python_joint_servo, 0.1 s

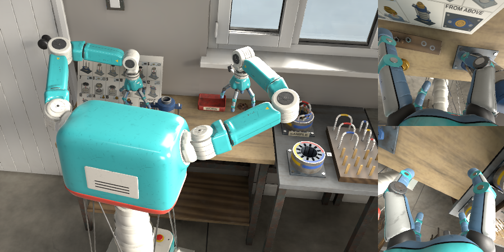R joints 94 81 -70 105 -72 96 -37, 447 -337 237, 1 1 -100, -13 -99 -1, 123, tips 0 -69 122, 69 0 123, 0 68 123, -67 0 123. L joints 105 51 -86 109 -74 79 49, 424 125 157, -1 -1 -100, 88 -47 0, 76, tips 0 49 123, 96 0 109, 0 -40 121, -97 0 108. Torso joints 324. Camera -933 -469 1247, 74 18 -65, 25 -97 2
right.servo_j([1.644, 1.419, -1.220, 1.836, -1.261, 1.676, -0.638])
right.gripper.move(0.123)
right.move_thumb(0.000, -0.069, 0.122)
right.move_index(0.069, 0.000, 0.123)
right.move_middle(0.000, 0.068, 0.123)
right.move_ring(-0.067, 0.000, 0.123)
left.servo_j([1.837, 0.894, -1.509, 1.894, -1.292, 1.383, 0.847])
left.gripper.move(0.076)
left.move_thumb(0.000, 0.049, 0.123)
left.move_index(0.096, 0.000, 0.109)
left.move_middle(0.000, -0.040, 0.121)
left.move_ring(-0.097, 0.000, 0.108)
torso.move(0.324)

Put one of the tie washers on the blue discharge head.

right.move_ring(-0.068, 0.000, 0.123)
left.servo_j([1.740, 0.919, -1.568, 1.937, -1.405, 1.309, 0.870])
left.gripper.move(0.058)
left.move_thumb(0.000, 0.041, 0.121)
left.move_index(0.096, 0.000, 0.108)
left.move_middle(0.000, -0.028, 0.112)
